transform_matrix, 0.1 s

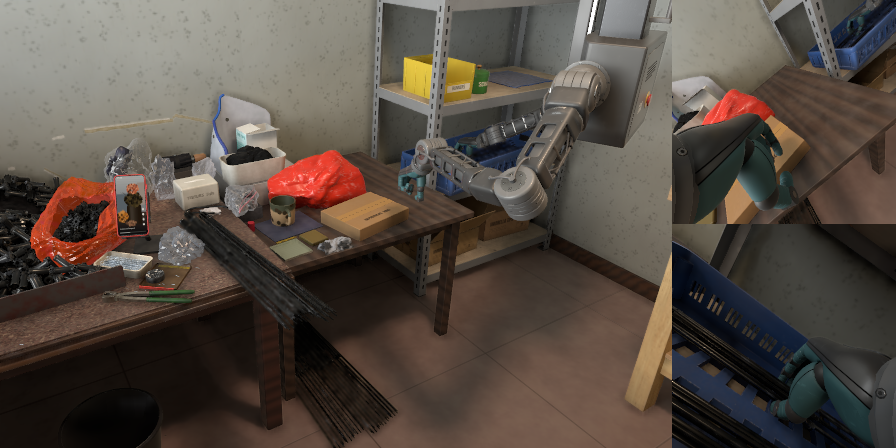R 647 -544 516, 32 -9 -94, 91 -24 33, 25, tips 15 24 124, 21 64 125, 4 64 125, -13 64 121. L 450 284 675, 0 0 -100, -86 50 0, 16, tips 17 -25 106, 17 -68 108, 6 -44 74, -10 -41 66. Base. Camera -285 1743 1410, 51 -73 -46, -81 -58 1
right matrix: 0.252 0.914 0.319 0.647 0.968 -0.235 -0.092 -0.544 -0.009 0.332 -0.943 0.516; gripper: 0.025; thumb: 0.015 0.024 0.124; index: 0.021 0.064 0.125; middle: 0.004 0.064 0.125; ring: -0.013 0.064 0.121
left matrix: -0.505 -0.863 -0.003 0.450 -0.863 0.505 -0.003 0.284 0.004 0.001 -1.000 0.675; gripper: 0.016; thumb: 0.017 -0.025 0.106; index: 0.017 -0.068 0.108; middle: 0.006 -0.044 0.074; ring: -0.010 -0.041 0.066
base: 0.000 0.000 0.000

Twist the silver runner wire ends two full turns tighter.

right matrix: 0.253 0.913 0.320 0.647 0.967 -0.236 -0.092 -0.544 -0.008 0.332 -0.943 0.511; gripper: 0.010; thumb: 0.015 0.045 0.119; index: 0.020 0.053 0.122; middle: 0.004 0.058 0.123; ring: -0.013 0.063 0.121
left matrix: -0.505 -0.863 -0.003 0.451 -0.863 0.505 -0.003 0.284 0.004 0.001 -1.000 0.675; thumb: 0.017 -0.025 0.107; middle: 0.007 -0.044 0.073; ring: -0.010 -0.040 0.065
